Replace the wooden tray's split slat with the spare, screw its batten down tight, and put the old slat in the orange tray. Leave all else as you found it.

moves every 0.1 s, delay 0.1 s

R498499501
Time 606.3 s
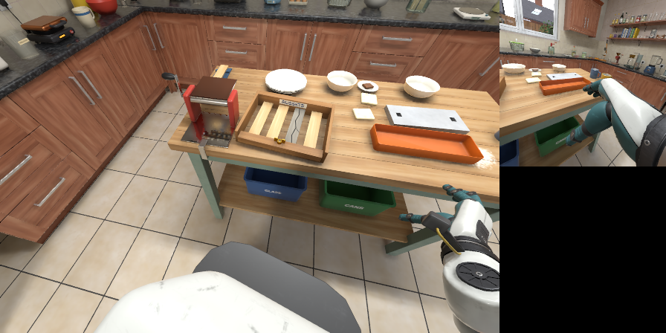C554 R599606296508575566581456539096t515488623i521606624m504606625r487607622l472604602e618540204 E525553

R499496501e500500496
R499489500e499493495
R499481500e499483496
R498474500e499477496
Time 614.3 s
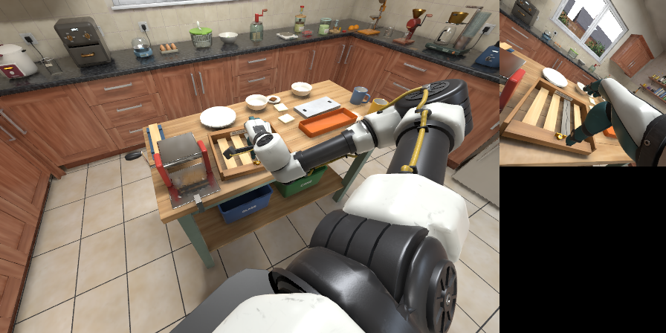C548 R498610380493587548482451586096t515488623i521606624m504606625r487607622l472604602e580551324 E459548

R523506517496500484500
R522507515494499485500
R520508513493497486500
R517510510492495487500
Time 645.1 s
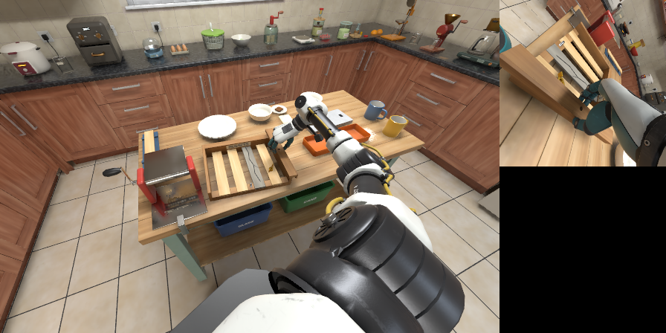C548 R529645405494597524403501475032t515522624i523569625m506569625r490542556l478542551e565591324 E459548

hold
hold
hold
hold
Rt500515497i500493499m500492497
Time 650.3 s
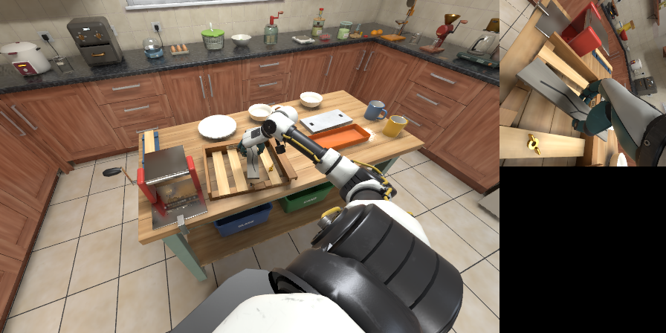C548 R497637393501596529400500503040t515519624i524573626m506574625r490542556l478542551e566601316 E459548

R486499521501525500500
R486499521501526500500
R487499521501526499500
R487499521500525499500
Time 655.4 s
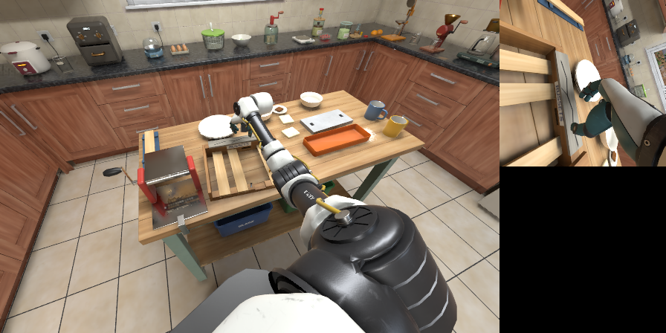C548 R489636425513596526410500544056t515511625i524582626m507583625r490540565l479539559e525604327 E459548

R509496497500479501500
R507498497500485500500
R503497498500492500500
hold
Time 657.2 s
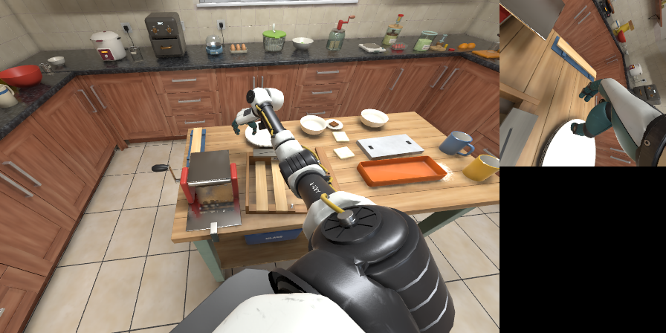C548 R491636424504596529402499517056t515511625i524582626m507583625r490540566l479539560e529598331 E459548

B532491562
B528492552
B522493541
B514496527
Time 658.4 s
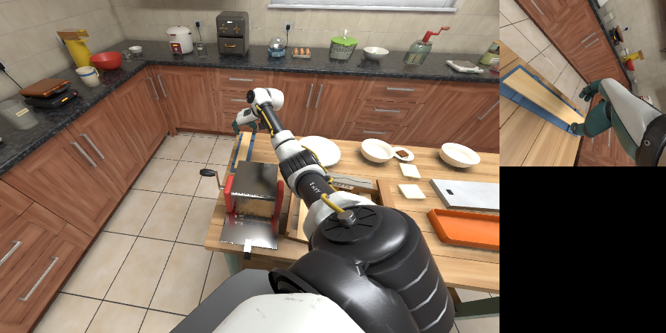C548 R492636424505596529402500517056t515511625i524582626m507583625r490540566l479539560e529598332 E459548

hold
hold
hold
R498507497t500502500i500499500m500499500
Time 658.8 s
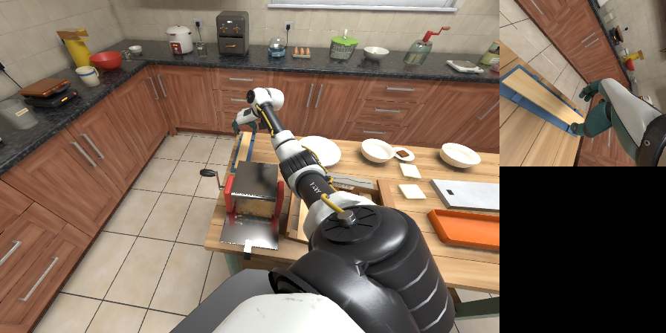C548 R492636424505596529402500517056t515511625i524582626m507583625r490540566l479539560e530598331 E459548

R496517495501499500500t501507499i500497499m500496499r500501499l500500499
R494527493t500503500i500499500m500498500r500501500l501500500
R494532492501499499500t500499500l500500501
R495534493501499499500r500500501l500500501
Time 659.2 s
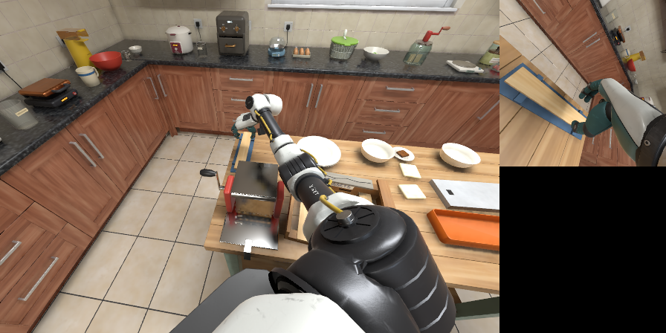C548 R490642423504595529401499516049t515516624i524580625m507580625r490540565l479539559e529600330 E459548

R497532494m500501500
R499524497
R499515498t500505500i500495500m500495500
R499506498
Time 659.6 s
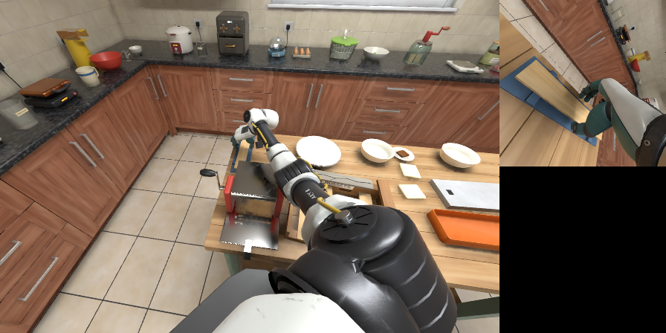C548 R489656421505595530401500515053t515513624i524581626m507581625r490540566l479539560e526603328 E459548

R500501498t500505500i500495500m500495500
Rt500504500i500494500m500495500
Rt500504500i500494500m500499500
Rt500500499i500499500
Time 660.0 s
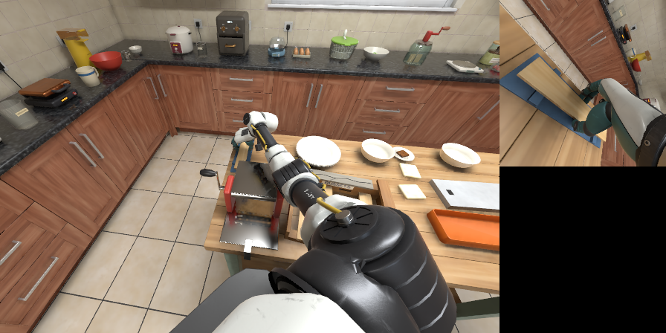C548 R489658422505595530401500515043t515518625i524576626m507576625r490540566l479539560e525603328 E459548

Rt501513497i499494498m499494498r500500498l500500498
Rt502526494i498488497m499488496r500500497
R500498498t503534490i498483496m499484495l501500497
Rr500500497l501501497
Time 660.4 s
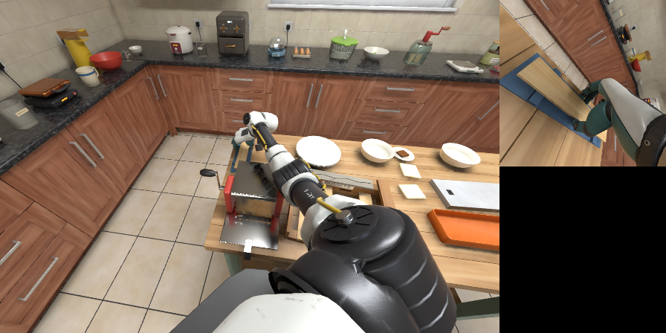C548 R489658422505595530401500516040t515519624i524574625m506574625r490540564l479539559e525603328 E459548

Rt503533490i498482496m500483495r500500497
Rr500500497l500500498
R500491498r500500497l500500498
R500480498
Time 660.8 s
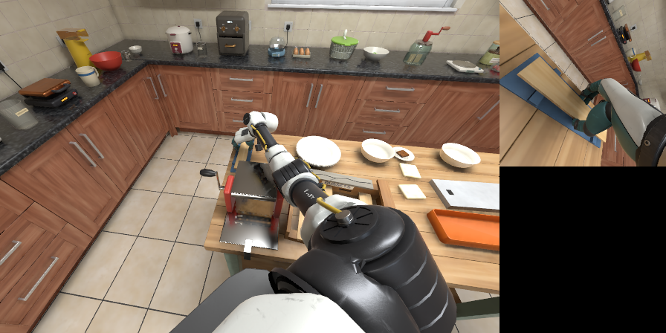C548 R489658422505595530401500516039t515519624i523573625m506573625r490540561l479540555e525603328 E459548

R501466498t503534489r500501497l500501498
R500454498
R500452498l500501498
R500460498t502534489r499501498l500501498
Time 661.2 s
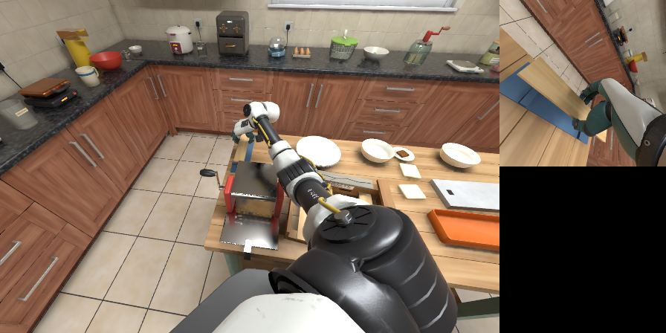C548 R489644421505595531401500516039t515520624i523574625m506573625r490541558l479541553e528603328 E459548

R499474498
R499487499
R500495499
hold
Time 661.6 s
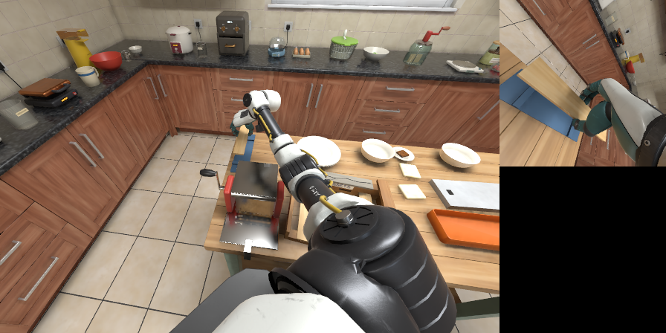C548 R489636422505595530401500516039t515520624i523573625m506574625r490542556l478542551e530601330 E459548

hold
B498499497
B492498488
B484497475
B475495461
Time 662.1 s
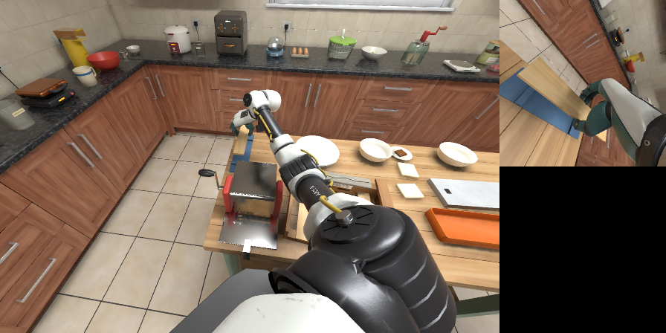C548 R489636421505595530401501516039t514520624i523573625m506574625r490542556l478542551e531601329 E459548

B467493449
B461492440
B456492432
B453492427
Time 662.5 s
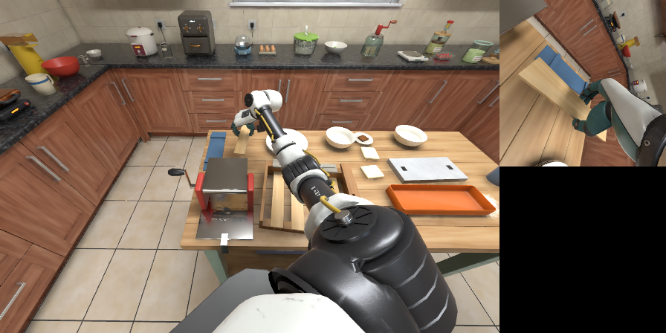C548 R490636421505595530401500516039t514520624i523573625m506574625r490542556l478542551e537601326 E459548

B452492424
B452491424
B453492427
B457492432
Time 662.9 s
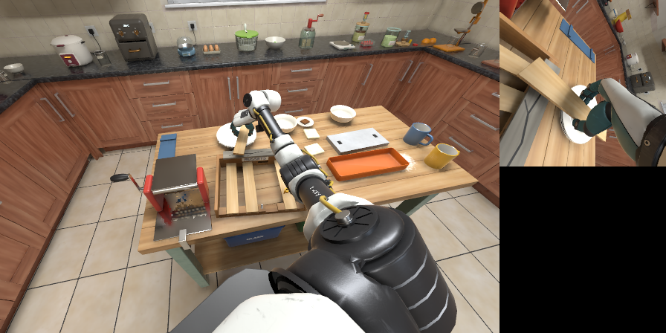C548 R489636421505595530401500516039t514520624i523573625m506574625r490542556l478542551e535601326 E459548

B463493441
B469494451
B476495463
B484496475
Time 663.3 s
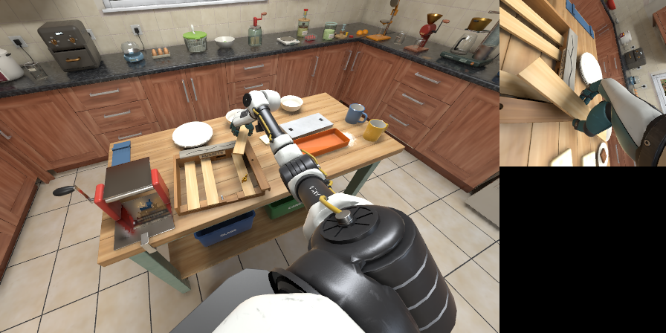C548 R488635422504595530401500515039t514520624i523573625m506574625r490542556l478542551e528601330 E459548

B493498489
hold
hold
hold
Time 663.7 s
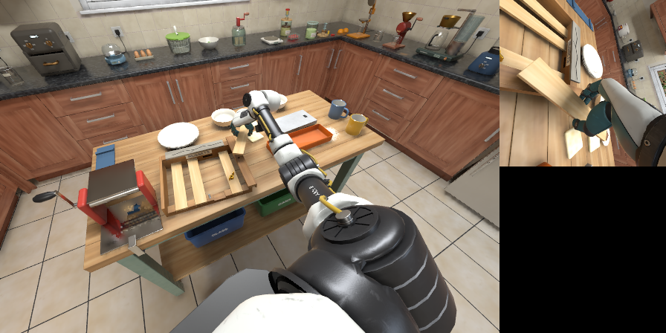C548 R488635422505595530401500515039t514520624i523573625m506574625r490542556l478542551e528601330 E459548

hold
hold
hold
hold
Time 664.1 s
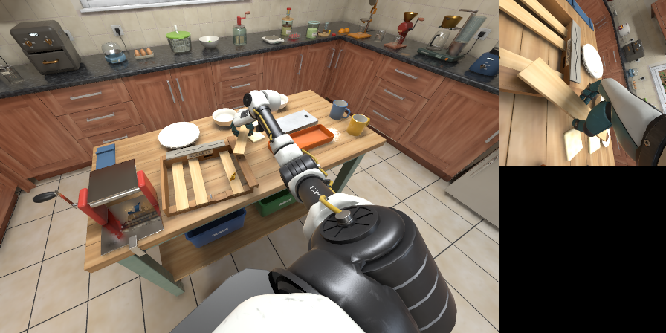C548 R489636421505595530401500516039t514520624i523573625m506574625r490542556l478542551e530601329 E459548

hold
hold
hold
R495497488499497500500
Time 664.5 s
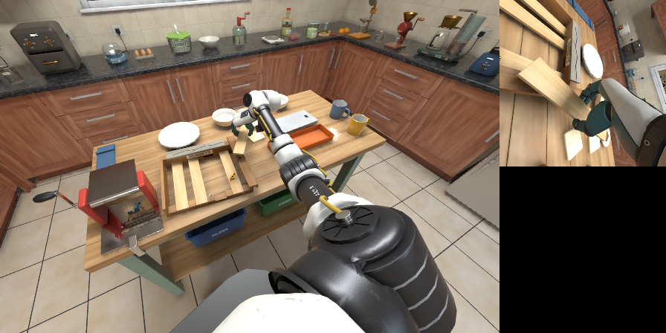C548 R489636422505595530401500516039t514520624i523573625m506574625r490542556l478542551e530601330 E459548

R490497477498493500500
R483497465497489499500
R478496457496487499500
R472496449495484499500
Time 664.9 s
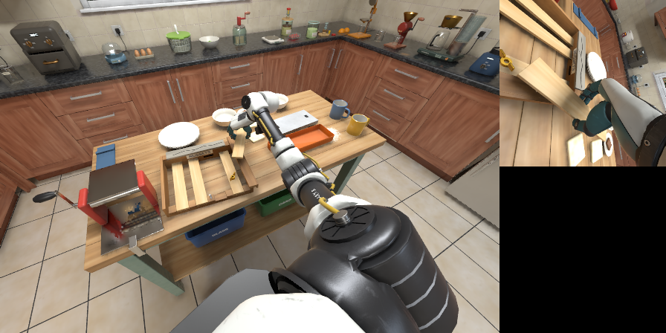C548 R485635414503596528400501507039t514520624i523573625m506574625r490542556l478542551e532604327 E459548

R470496444494482500500
R469497442493481500500
R469497442493481499500
R469501446491481498500
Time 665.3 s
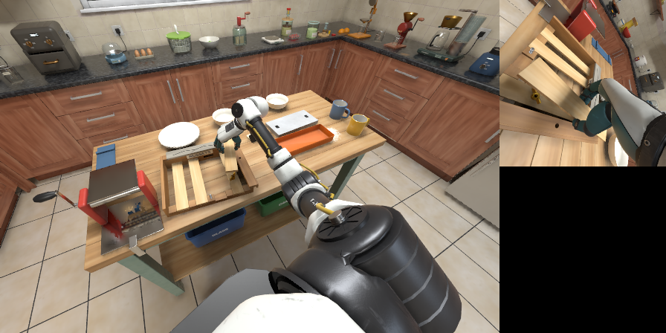C548 R475635395498597523401502486039t514520624i523573625m506574625r490542556l478542551e531610322 E459548

R471506454489482497500
R479514474486486496500
R488520493484490494500
R495520503486493494500
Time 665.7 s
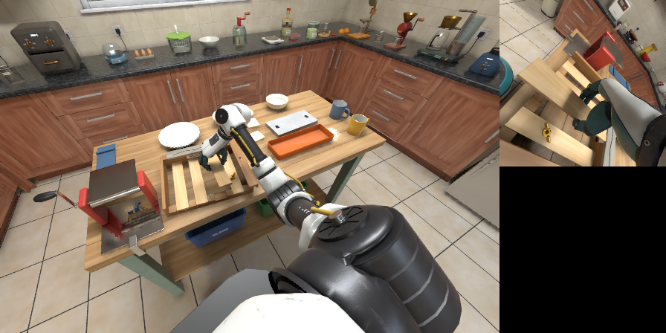C548 R463637375497600509408501461039t514520624i523573625m506574625r490542556l478542551e520614319 E459548

R498515505490496495500
R500507502495498497500
R500500499
hold
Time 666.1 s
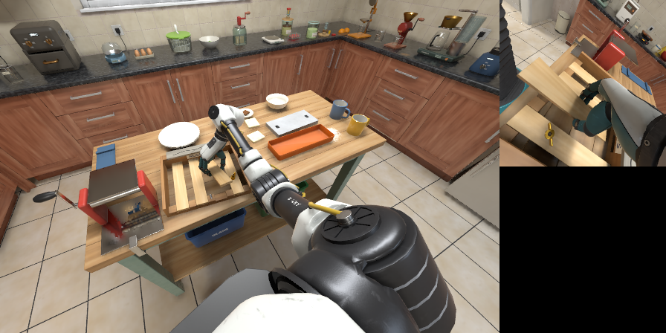C548 R461646375505599490412500453039t514520624i523573625m506574625r490542556l478542551e510607322 E459548

hold
hold
hold
hold
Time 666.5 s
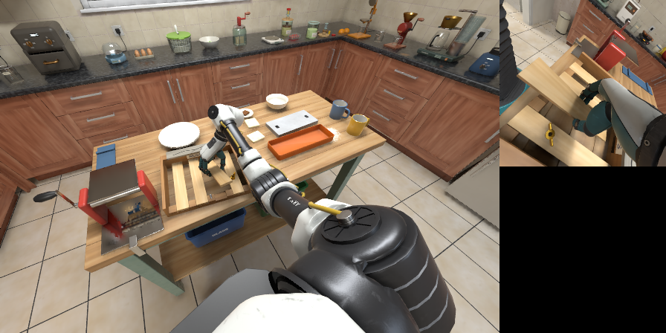C548 R461645375505599491412500453039t514520624i523573625m506574625r490542556l478542551e510607323 E459548

R500498499
R500498499
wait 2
R499498504500501500500
R498498509
R496497512501501500500t504534489i499483496m499483494r500501500
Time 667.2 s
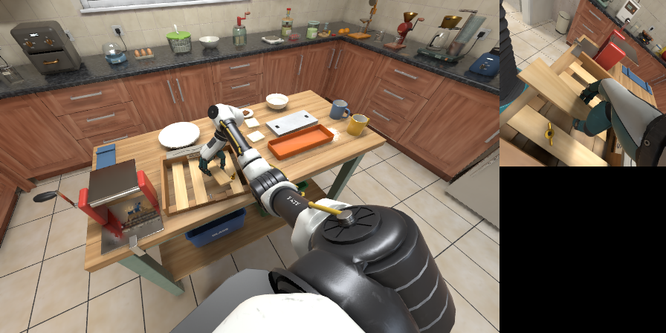C548 R461646376505599491412500453039t514520624i523573625m506574625r490542556l478542551e509607323 E459548

R495497512
R496498510
R498498506
R501496502
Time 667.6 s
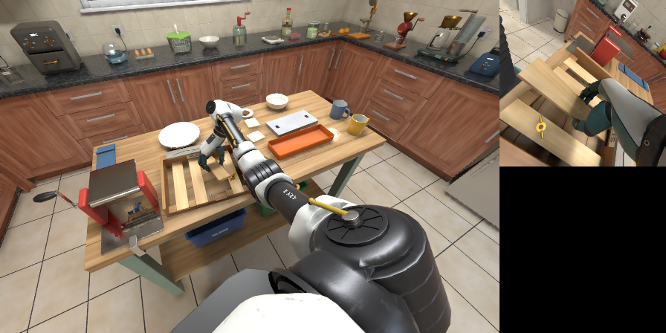C548 R459645382505599491411500454039t515520624i524573625m506574625r490543556l478542551e505601327 E459548

R503494501
R505495501
R506496501501500501500
R506497500502501501500
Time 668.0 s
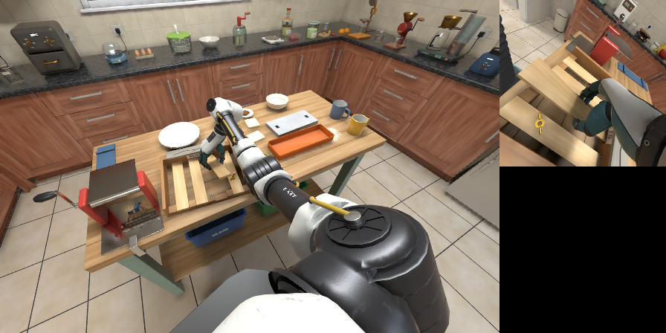C548 R460645383505599491411501454039t515520624i524573625m506574625r490543556l478542551e505599328 E459548

R505499499502502501500
hold
hold
hold
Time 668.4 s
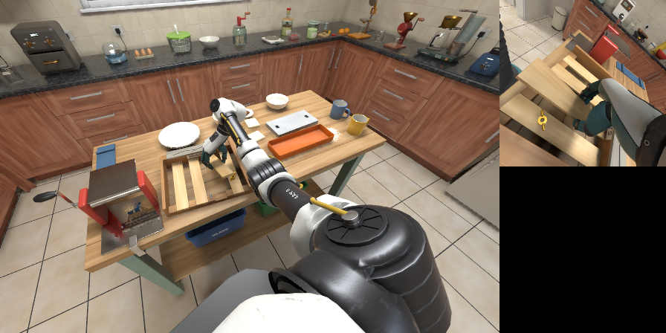C548 R462645384504600493411500455039t514520624i524573625m506574625r490543556l478542551e508601327 E459548

R500500498503503501500
R500503496505506502500
R499506494507507503500
R496507493508507504500t507534489
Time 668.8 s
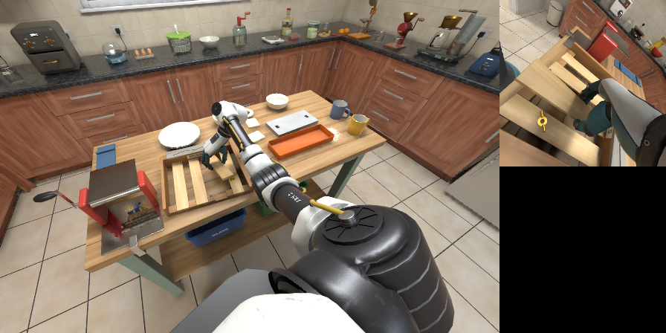C548 R462646383502600497408500460039t512520624i524573625m506574625r490543556l478542551e511605325 E459548

R495509493510506504500
R495510494510505504500
R495511495510504504500
R496512497510502504500
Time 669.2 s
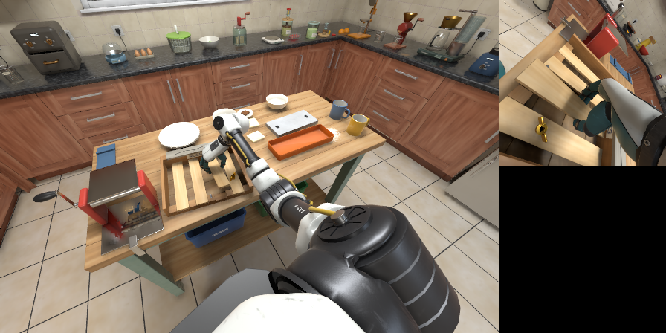C548 R460650382496599511406500467039t513520624i524573625m506574625r490543556l478542551e517613318 E459548

R497512497510500503500t508534489
R498510498509499502500
R498507498506500502500
R498505499504501502500
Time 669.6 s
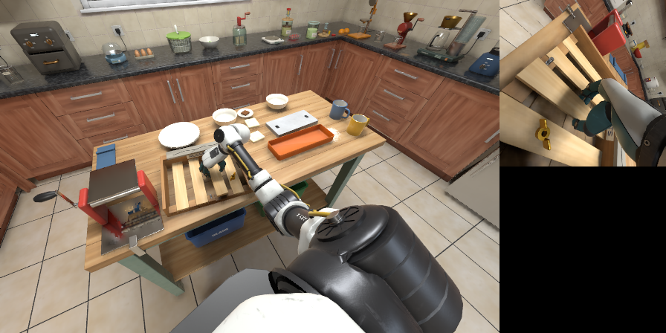C548 R458655382492597523406500466039t515520624i524573625m506574625r490543556l478542551e520619313 E459548

R498503498502502501500
R496500498501503500500
R495499498501504500500
R496499498
